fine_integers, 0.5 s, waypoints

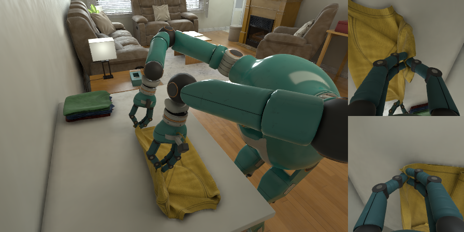R 548 -187 50, 34 0 -94, -94 -1 -34, 0, tips 0 -5 146, 12 7 147, -12 7 147. L 547 117 115, 26 0 -97, 97 0 26, 0, tips 0 8 146, 12 -5 147, -12 -4 147. Base. Camera 663 508 555, -31 -77 -56, -93 37 0
54760,-18737,5028,-20466,20261,-3592,0,0,-492,14584,1151,723,14665,-1151,696,14656,54749,11722,11548,20826,20817,2780,0,0,843,14586,1152,-465,14748,-1152,-445,14687,0,0,0

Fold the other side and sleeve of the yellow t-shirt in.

53683,-18739,4828,-19646,19434,-4954,0,0,1850,13150,1152,-1134,13787,-1151,-968,13810,50478,11808,10048,20296,20274,3701,0,0,-1513,13315,1152,1544,13737,-1151,1350,13757,48,1,0
